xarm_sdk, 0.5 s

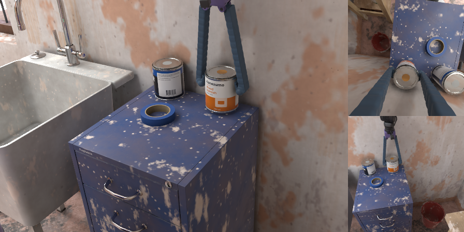R 417 -776 91, 10 -8 -99, 70 71 1, 110. Camera -664 -446 630, 86 -13 -50, -19 -98 -7
arm.set_servo_cartesian([416.6, -775.5, 90.8, 179.4, 7.2, 135.2])
arm.set_gripper_position(494)

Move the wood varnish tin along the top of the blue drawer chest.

arm.set_servo_cartesian([419.0, -781.1, 88.0, 179.7, 7.9, 135.2])
arm.set_gripper_position(402)
